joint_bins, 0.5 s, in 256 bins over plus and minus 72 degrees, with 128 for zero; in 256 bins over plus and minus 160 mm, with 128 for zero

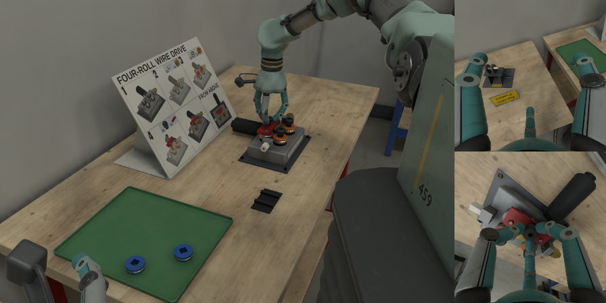R joints 3 102 -46 72 138 -65 92, 248 -728 98, 1 1 -100, -31 -95 -1, 21, tips 0 -18 146, 17 9 145, -16 8 146. L joints 57 58 -49 137 -148 69 -47, 503 145 304, 69 -54 -47, -42 -84 35, 142, tips 0 82 147, 71 -41 147, -71 -41 147. Torso joints 458. Base. Camera 319 345 624, 4 -86 -51, -100 -5 0

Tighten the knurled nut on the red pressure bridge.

128 129 128 128 128 127 129 64 128 116 130 139 133 131 117 134 132 128 128 128 128 128 128 128 255 128 128 128 128 128 128 128 128 128 128 128 128 128
